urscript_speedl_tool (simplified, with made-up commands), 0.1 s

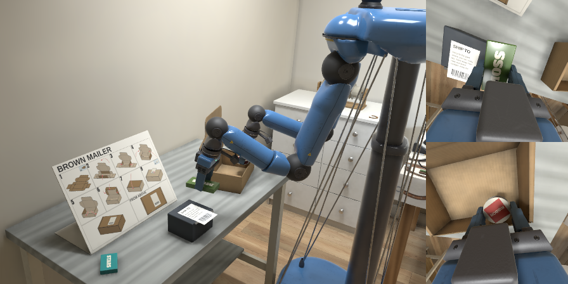R 157 710 1561, -19 98 7, 32 0 95, 56. L -18 649 1207, -19 98 8, 41 0 91, 54. Base. Camera 1590, 1 38 93, 100 -3 0

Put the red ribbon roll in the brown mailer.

right: speedl(in_tool([-0.012, 0.003, 0.127, 0.00, 0.00, 0.00]), a=5)
right: rq_move(115)
left: speedl(in_tool([-0.042, 0.192, 0.001, 0.11, 0.01, -0.26]), a=5)
left: rq_move(122)
set_base([0.000, 0.000, 0.00])
